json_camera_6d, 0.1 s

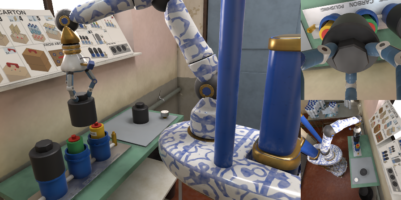R -253 -18 794, 6 94 33, -92 18 -35, 42, tips 0 -30 146, 26 16 146, -24 14 146. Base. Camera 541, -5 -94 -32
{"arm": {"position": [-0.253, -0.018, 0.794], "rotation": [0.385, 0.287, -0.877, -0.921, 0.179, -0.346], "gripper": 0.042, "thumb": [0.000, -0.030, 0.146], "index": [0.026, 0.016, 0.146], "middle": [-0.024, 0.014, 0.146]}, "base": [0.000, 0.000, 0.000]}

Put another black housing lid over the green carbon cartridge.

{"arm": {"position": [-0.276, 0.019, 0.774], "rotation": [0.510, 0.265, -0.819, -0.859, 0.209, -0.467], "gripper": 0.028, "thumb": [0.000, -0.007, 0.136], "index": [-0.002, -0.001, 0.130], "middle": [0.003, -0.004, 0.131]}, "base": [0.000, 0.000, 0.000]}
